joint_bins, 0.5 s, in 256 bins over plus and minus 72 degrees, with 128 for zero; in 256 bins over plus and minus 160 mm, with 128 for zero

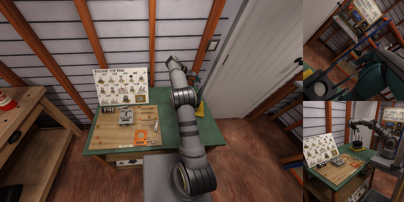R joints -7 51 -16 52 -42 87 100, 574 -159 259, -8 -29 -95, -15 -94 30, 60, tips 13 -10 103, 13 89 104, 5 37 62. Torso joints 575. Base. Camera 18 154 744, 65 -4 -76, -6 -100 0

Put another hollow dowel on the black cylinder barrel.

133 93 138 173 136 91 110 82 128 144 129 128 111 129 128 128 128 128 128 128 128
